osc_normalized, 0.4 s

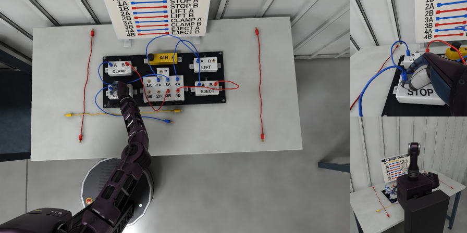R 624 -81 924, 10 71 -69, 99 -13 1, 14, tips 12 21 104, 13 58 105, 5 36 62, -8 34 55, -18 33 50. Base. Camera 385 -413 2113, 11 2 -99, 8 -100 -1

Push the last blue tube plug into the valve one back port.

[-0.015, -0.118, 0.438, 0.000, 0.000, 0.000, 0.67, 0.000, 0.000, 0.000, 0.000, 0.000, 0.000, 0.000, 0.000, 0.000, 0.000, 0.000, 0.000, 0.000, 0.000, 0.000, 0.000, 0.000, 0.000]
